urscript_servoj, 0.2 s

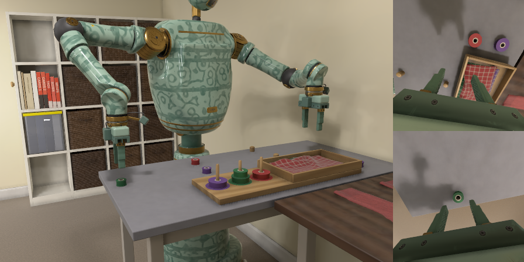R joints 26 100 -67 116 89 -53 -36, 248 -498 858, 0 -1 -100, 97 -25 0, 51. L joints 59 28 -56 85 101 -125 -16, 517 187 919, -1 0 -100, 97 -24 0, 62. Torso joints 368. Base. Camera 1181 -948 1155, -75 63 -20, 64 77 -2
servoj([0.4513, 1.7385, -1.1637, 2.0329, 1.5449, -0.9257, -0.6201]) # right
rq_move(137) # right
servoj([1.0340, 0.4973, -0.9714, 1.4895, 1.7646, -2.1790, -0.2801]) # left
rq_move(111) # left
set_torso([0.368])
set_base([0.000, 0.000, 0.0000])

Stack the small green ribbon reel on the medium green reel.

servoj([0.4496, 1.7323, -1.1645, 2.0280, 1.5400, -0.9255, -0.6178]) # right
set_base([0.000, 0.000, 0.0001])
